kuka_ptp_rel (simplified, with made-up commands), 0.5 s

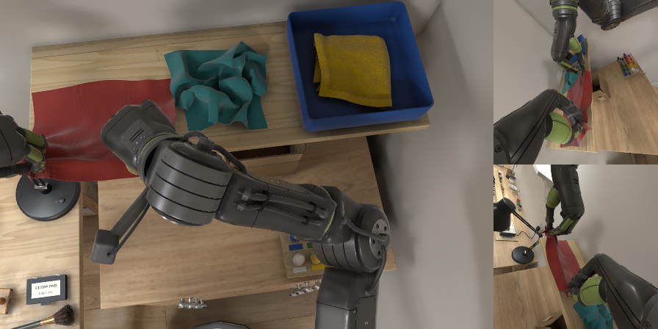R joints 100 20 -47 90 69 -102 25, 508 -54 476, 17 -2 -98, 82 56 13, 0, tips 14 37 125, 20 49 125, 6 49 126, -10 43 56, -22 42 51. L joints 98 23 -40 71 88 -101 -22, 528 104 475, 15 -3 -99, -31 95 -8, 0, tips 15 -40 122, 23 -53 124, 6 -53 124, -10 -43 56, -22 -42 51. Torso joints 470. Base. Camera 277 -144 1044, 31 -8 -95, -22 -98 1

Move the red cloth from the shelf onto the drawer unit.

R: PTP_REL {A1 0.23, A2 8.96, A3 -0.01, A4 16.47, A5 7.55, A6 1.87, A7 13.65}
R: GRIP(0.2)
L: PTP_REL {A1 -3.28, A2 6.21, A3 2.48, A4 22.88, A5 -1.11, A6 1.75, A7 18.33}
